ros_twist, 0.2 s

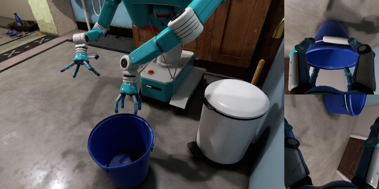R 528 -288 352, 61 36 -70, 79 -36 50, 126, tips 0 -105 99, 104 0 101, 0 104 101, -104 0 101. L 580 52 294, 45 14 -88, -82 46 -34, 107, tips 0 60 123, 60 0 123, 0 -60 123, -60 0 123. Camera 1060 454 871, -65 -43 -62, -51 86 -7

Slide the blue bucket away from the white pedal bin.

right_twist: {linear: {x: 0.000, y: 0.000, z: 0.000}, angular: {x: 0.00, y: 0.00, z: 0.00}}
right_gripper: {position: 0.126}
right_thumb: {thumb_x: 0.000, thumb_y: 0.000, thumb_z: 0.000}
right_index: {index_x: 0.000, index_y: 0.000, index_z: 0.000}
right_middle: {middle_x: 0.000, middle_y: 0.000, middle_z: 0.000}
right_ring: {ring_x: 0.000, ring_y: 0.000, ring_z: 0.000}
left_twist: {linear: {x: 0.022, y: 0.000, z: -0.138}, angular: {x: 0.05, y: 0.01, z: -0.02}}
left_gripper: {position: 0.107}
left_thumb: {thumb_x: 0.000, thumb_y: 0.000, thumb_z: 0.000}
left_index: {index_x: 0.000, index_y: 0.000, index_z: 0.000}
left_middle: {middle_x: 0.000, middle_y: 0.000, middle_z: 0.000}
left_ring: {ring_x: 0.000, ring_y: 0.000, ring_z: 0.000}
